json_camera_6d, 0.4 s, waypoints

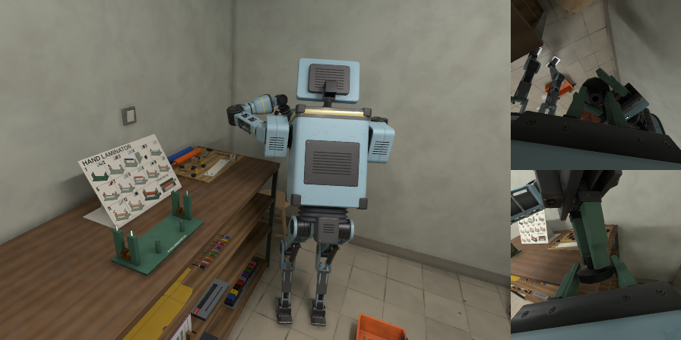R 244 -236 1855, -98 17 9, 1 -41 91, 55. L 246 -257 1847, 45 82 36, 78 -55 30, 34. Base. Camera 719, 5 -91 -41
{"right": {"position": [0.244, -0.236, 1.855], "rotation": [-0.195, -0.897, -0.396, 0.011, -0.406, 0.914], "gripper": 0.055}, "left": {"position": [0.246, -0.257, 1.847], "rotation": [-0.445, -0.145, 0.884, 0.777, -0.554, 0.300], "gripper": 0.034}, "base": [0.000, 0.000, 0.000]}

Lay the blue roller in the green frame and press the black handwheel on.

{"right": {"position": [0.244, -0.236, 1.855], "rotation": [-0.195, -0.897, -0.397, 0.009, -0.407, 0.914], "gripper": 0.045}, "left": {"position": [0.224, -0.277, 1.835], "rotation": [-0.475, -0.149, 0.867, 0.761, -0.565, 0.320], "gripper": 0.054}, "base": [0.000, 0.000, 0.000]}
